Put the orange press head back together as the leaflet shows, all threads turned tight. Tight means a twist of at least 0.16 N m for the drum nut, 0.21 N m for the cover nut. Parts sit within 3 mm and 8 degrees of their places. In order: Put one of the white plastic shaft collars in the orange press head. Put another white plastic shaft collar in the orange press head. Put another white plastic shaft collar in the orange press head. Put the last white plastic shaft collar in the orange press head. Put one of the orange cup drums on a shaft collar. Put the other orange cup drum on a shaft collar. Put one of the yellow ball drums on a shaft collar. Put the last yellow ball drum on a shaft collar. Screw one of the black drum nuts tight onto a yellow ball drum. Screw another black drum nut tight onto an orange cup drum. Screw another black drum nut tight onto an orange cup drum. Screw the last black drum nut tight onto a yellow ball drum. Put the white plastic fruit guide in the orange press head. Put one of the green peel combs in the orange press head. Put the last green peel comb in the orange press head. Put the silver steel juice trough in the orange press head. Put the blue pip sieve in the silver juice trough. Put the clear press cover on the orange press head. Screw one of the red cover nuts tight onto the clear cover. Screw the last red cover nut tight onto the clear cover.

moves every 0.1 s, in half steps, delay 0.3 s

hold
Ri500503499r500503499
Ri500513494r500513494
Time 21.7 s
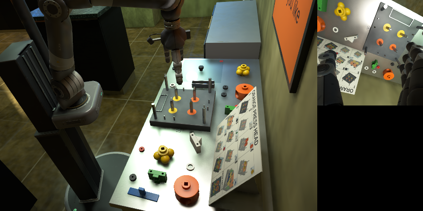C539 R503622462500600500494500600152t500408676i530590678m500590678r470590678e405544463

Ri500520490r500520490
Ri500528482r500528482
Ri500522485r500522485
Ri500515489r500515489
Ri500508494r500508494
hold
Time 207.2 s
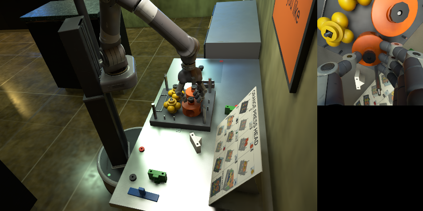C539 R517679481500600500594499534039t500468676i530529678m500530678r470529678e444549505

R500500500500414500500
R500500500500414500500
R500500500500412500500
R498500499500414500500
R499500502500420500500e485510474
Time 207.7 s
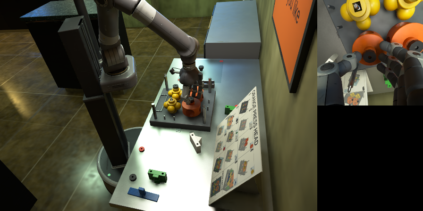C539 R517679481500600500538500593039t500468676i530529678m500530678r470529678e441551500

R500500500500450500500
hold
hold
hold
R500502500t500504500i500496500m500495499r500497500
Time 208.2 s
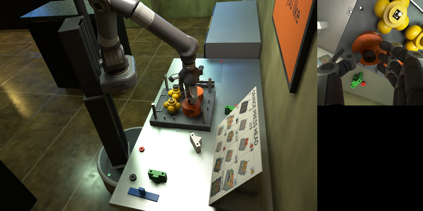C539 R517679481500600500474500597039t500468676i530529678m500530678r470529678e438552495

R499504502t500512500i500488500m500487499r500489500
R501504503m500487500r500489500
R500502500500508500500t500502500i500500499m500500499r500501500
R499502502503544499500t500510495i500500498m500497497r500500498
R501502503500582500500t500520491i500496497m500490495r500495497
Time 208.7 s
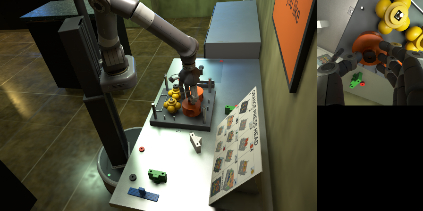C539 R517680481500600500475500597028t500472676i530523678m500524678r470524678e439552495

R502500501500598500500t500525488i500490496m500487495r500490496
R501498503500600500500t500523490m500486496
R501498506500602500500t500524490i500493498m500483495r500493498
R504498505500602500500t500522491m500482495
R504498505500602500500i500497500m500481495
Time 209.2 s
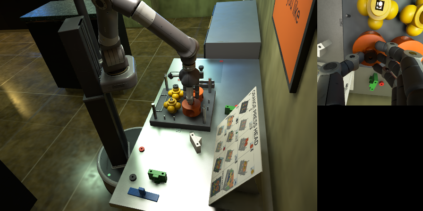C539 R517680480500600500536500593026t500477674i530515674m500526677r470516675e441551500

R504496505500600500500t500522491r500498500e510494518
R505496503500600500500i500498500m500480494
R506498501497602501500t500523491
R506498501497602501500m500479494r500499500
R507498500500600500500i500499500r500499500
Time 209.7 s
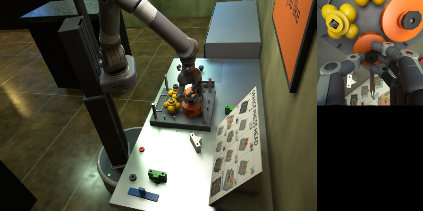C539 R517680480500600501597500523025t500478674i530510673m500526678r470510673e444549506

R507498497500600500500t500523490i500499500r500498500
R507498497500602500500m500478494e508500514
R505498496498602499500
R505498496499602502500
R503498495499600502500m500478493
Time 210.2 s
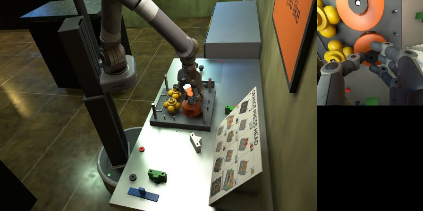C539 R517680481500600500574500433025t500478675i530508673m500526678r470509673e447548512

R501498494500600500500t500524490i500499500m500477493
R501498494500602500500
R500498493500602500500e506498509
R497498493500602500500
R497498493500602500500
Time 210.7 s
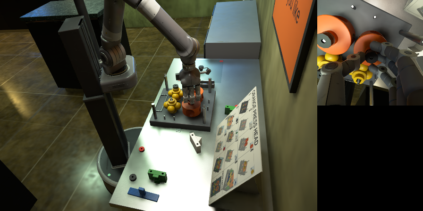C539 R517680481500600500487500401025t500478675i530508673m500526678r470508673e451547517

R497498493500602500500t500522490
R497498493500596500500t500521491i500501500m500478492
R494498494500560500500t500520492i500501501r500501501
R494500494500522500500t500520492
hold
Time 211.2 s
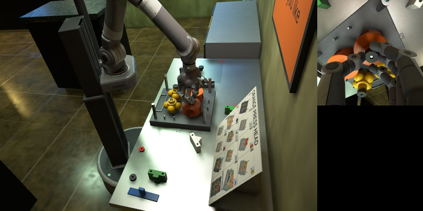C539 R518680481500600500411500454024t500479675i530507673m500526679r470508673e453547520

Rt500519492
R495498490500510500500i500501500m500479493
R495498490500546500500t500518493r500501500
R495500490499584502500e503500507
R495500490499600502500
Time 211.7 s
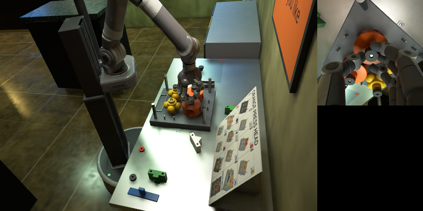C539 R518680482500600500404500471024t500479675i530508674m500526679r470509674e453547521

R492500486499604502500
R493500493500572500500m500481493
R492500497
hold
R490500494499504502500
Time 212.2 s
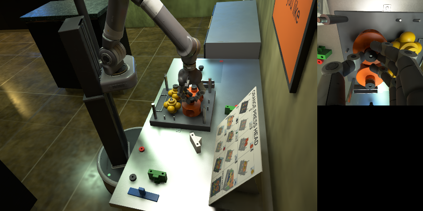C539 R518680481500600501411500545024t500478676i530509674m500525679r470510674e455547524

hold
hold
R490498494t500516494m500484495
Rt500507498m500493498
R490498494500502500500t500499500m500501500
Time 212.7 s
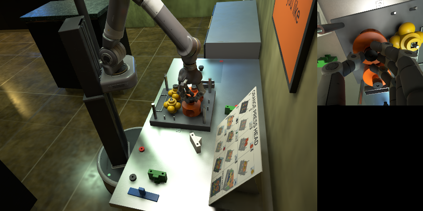C539 R519680482500600500413500550023t500478676i530509674m500524679r470510674e455547524

Rt500498500i500502500m500502500r500502500
R492498495t500498499i500504500m500503499r500504500
R492498495t500498499i500505500m500504499r500505500
R483494485t500492499i500516502m500509500r500516502
R472490469t500483499i500523503m500515500r500523503
R460492451t500483499i500523503m500511500r500522503
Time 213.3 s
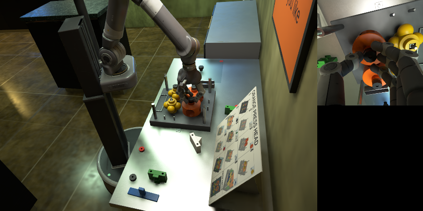C539 R517679481500600500414500551032t500472676i530512674m500527678r470513674e455547524

R451500439500502500500t500491500m500506500
R441506428t500498500i500508501m500501500r500507501
R436508422
R432510420500502500500i500502501
R432512420r500501500e489508460
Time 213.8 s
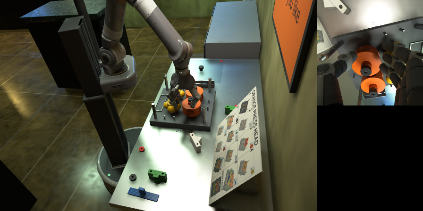C539 R505679467500600500414500552059t500457676i530537677m500540678r470537678e451547520

R434512421r500501500
R435510419500502500500
R437512420
R436512422497502501500
R434512421497502501500
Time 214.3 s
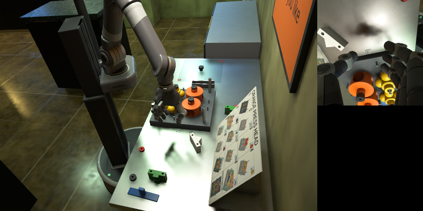C539 R487682444500600501415500553058t500458676i530539678m500540678r470539678e449549509

R434512421
R435514419500502500500e486522447
R435514419e483526444
R434514421500502500500e485528446
R436518422
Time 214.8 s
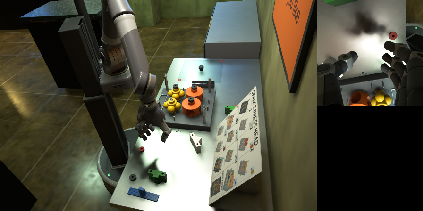C539 R468685422500600500416500554058t500458676i530539678m500540678r470539678e447555496

R437522423497502501500
R440526427
R448530439498502499500
R460536451
R475538468
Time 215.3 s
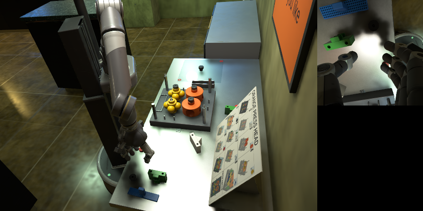C539 R450691400500600500417500555058t500458676i530539678m500540678r470539678e443564480

R488536485
R495520497
R498506499
hold
hold
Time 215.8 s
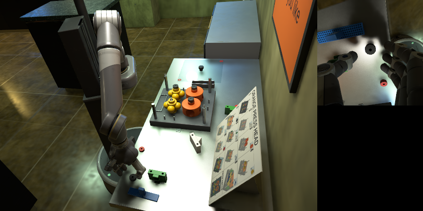C539 R444700392500600500417500556058t500458676i530539678m500540678r470539678e441572472

R499510502500490500500t500504500i500496500m500496500r500496500
R497522501500480500500t500512500i500488500m500488500r500488500
R497530501500484500500i500488500m500488500
R498530499499490502500t500512500i500488500m500488500r500488500e494514487
R502524501t500501500i500499500m500499500r500499500
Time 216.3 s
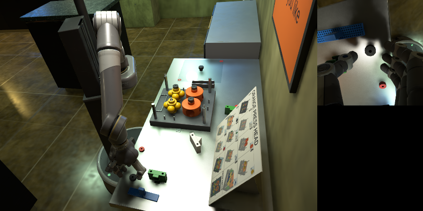C539 R443702392500600500413500549051t500461676i530535678m500536678r470535678e440573470

R500518500500498500500t500505499i500497499m500497499r500497499
Rt500501500i500499500m500499500r500501500
Rt500505499i500496499m500496499r500497499
Rt500508498i500495499m500495499r500495499
Rt500511497i500494499m500494499r500494499
